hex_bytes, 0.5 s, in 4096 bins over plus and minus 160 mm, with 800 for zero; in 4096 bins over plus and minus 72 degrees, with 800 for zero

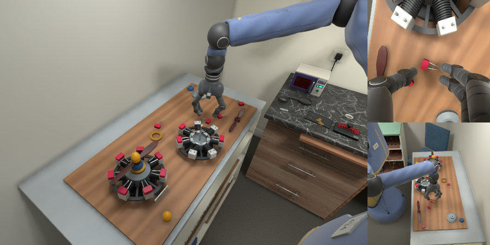R 136 603 757, 0 100 0, -96 0 29, 48, tips 0 -36 176, 15 34 178, -15 35 178. Base. Camera 672, 3 66 75, 100 -4 0

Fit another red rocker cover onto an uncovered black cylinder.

80D7CD7F37FC8045C1AE5800800800800800800800800800800800800
